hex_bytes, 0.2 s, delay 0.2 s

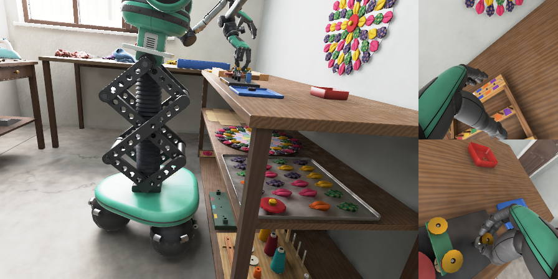R 148 34 1187, 0 100 1, 69 1 -72, 15, tips 14 31 124, 27 57 124, 8 65 125, -10 40 59, -21 40 53. L 198 -135 1588, 0 100 0, -100 0 -10, 96, tips 15 12 123, 21 -106 124, 4 -106 125, -13 -107 122, -28 -104 102. Base. Camera 916, 3 31 95, 100 -9 0

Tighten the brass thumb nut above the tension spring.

8068007FE80280D803FDD8027A183B80A83981E80082A8137F48097FB800800800800800800800800800000800800800800800800800800800800800800800800800800800800
